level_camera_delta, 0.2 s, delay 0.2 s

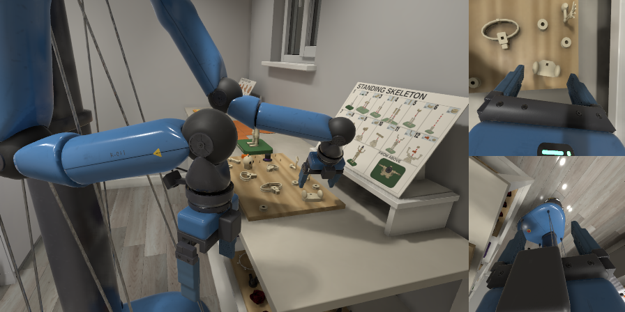R -33 328 349, -1 100 0, -49 0 -87, 94. L 268 377 778, -3 88 47, 100 0 5, 87. Base. Camera 466, 1 35 94, 100 -2 0

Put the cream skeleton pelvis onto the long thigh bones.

R500500500 L499524510500500500500 B500500500
